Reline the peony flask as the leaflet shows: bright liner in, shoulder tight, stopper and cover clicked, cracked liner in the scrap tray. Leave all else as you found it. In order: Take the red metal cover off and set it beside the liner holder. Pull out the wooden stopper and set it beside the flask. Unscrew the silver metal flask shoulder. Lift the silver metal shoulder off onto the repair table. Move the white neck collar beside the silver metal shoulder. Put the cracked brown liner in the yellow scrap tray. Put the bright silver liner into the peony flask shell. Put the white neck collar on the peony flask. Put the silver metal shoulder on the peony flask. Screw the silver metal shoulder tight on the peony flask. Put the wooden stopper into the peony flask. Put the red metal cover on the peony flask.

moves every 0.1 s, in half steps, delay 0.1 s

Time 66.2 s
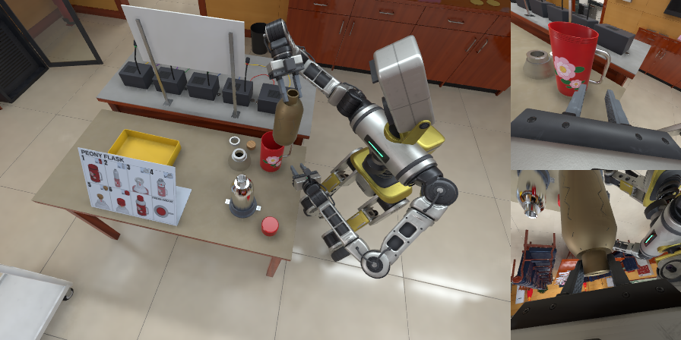C558 R537647408530567432591500541041e549662488 L553738400471534590595500531036e607715291

R500498500 B500500554
B500500559
B500500564
L499500497 B500500568
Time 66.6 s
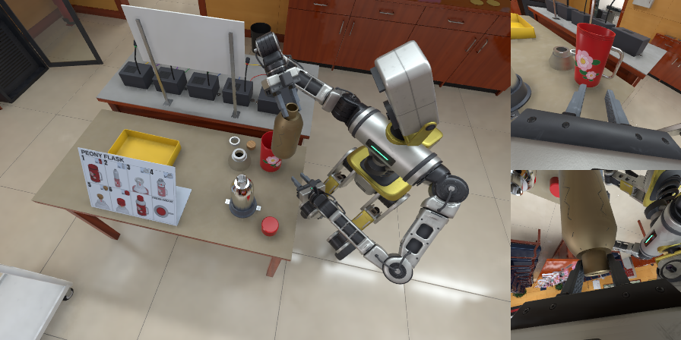C558 R535647391541567438583500556041e535662472 L553738386456534583589500546036e623715288

B500500571
B500500575
R501498498 B500500578
B500500580
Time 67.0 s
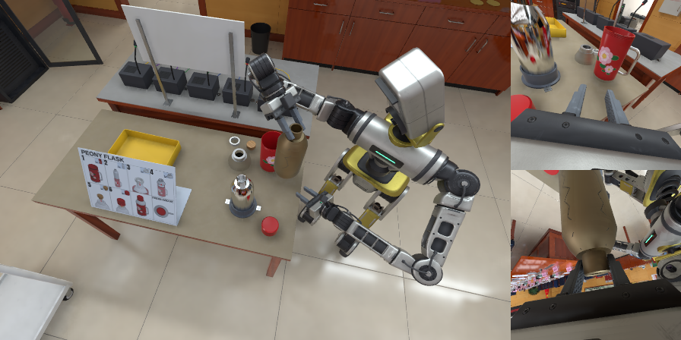C558 R538647368554567449569500573041e520662449 L556738368439534572576500565036e646715287

B500500582
B500500584
B500500585
B500500585
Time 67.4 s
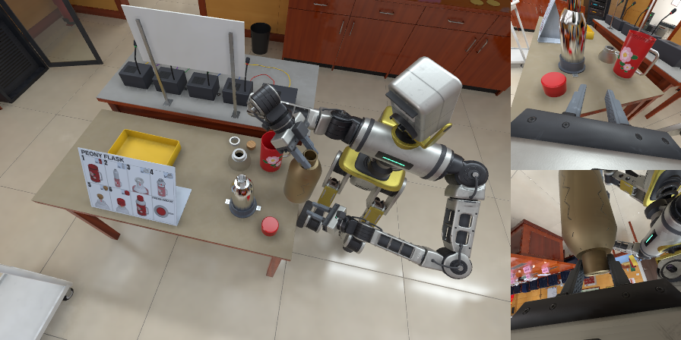C558 R547647344565567464548500587041e509662418 L564738348423534554558500582036e671715292

B500500585
B500500584
B500500583
B500500581
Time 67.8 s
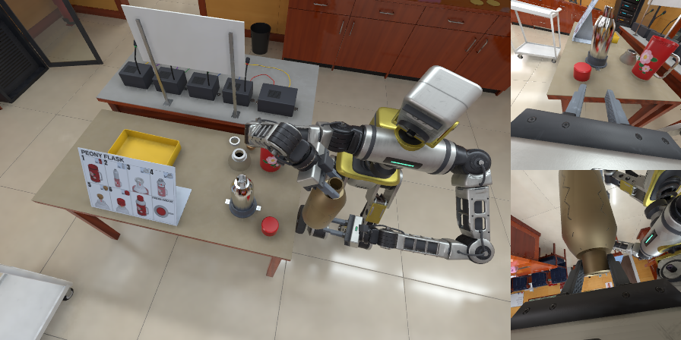C558 R562647323572567482525500597041e507662384 L578738331412534533535500594036e695715304

B500500579
B500500577
B500500574
B500500570
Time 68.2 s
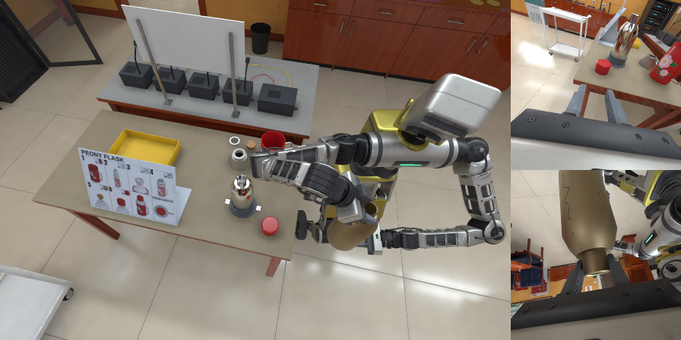C558 R580647307574567499501500600041e512662353 L594738319407534511512500599036e715715321

B500500566
B500500562
R497498501 B500500558
B500500552
